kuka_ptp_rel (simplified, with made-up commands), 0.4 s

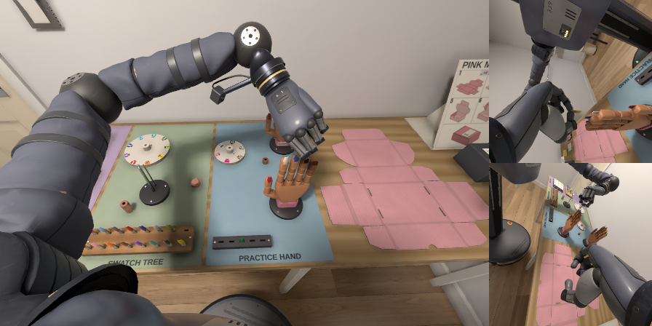R joints 118 78 -101 87 131 -95 -69, 440 -410 276, 0 0 -100, 8 100 0, 14, tips 17 26 106, 17 67 108, 7 44 74, -10 40 66, -21 39 59. L joints 87 36 -75 100 137 -73 -102, 428 -2 253, 13 -56 -82, 89 43 -15, 0, tips 17 -38 106, 19 -52 108, 6 -43 71, -10 -41 63, -21 -39 57. Torso joints 645. Base. Head 19 50. Camera 123 25 551, 61 21 -77, 32 -95 0

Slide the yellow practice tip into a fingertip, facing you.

L: PTP_REL {A1 -1.17, A2 -3.23, A3 -0.17, A4 -4.68, A5 -0.70, A6 -0.18, A7 -0.76}
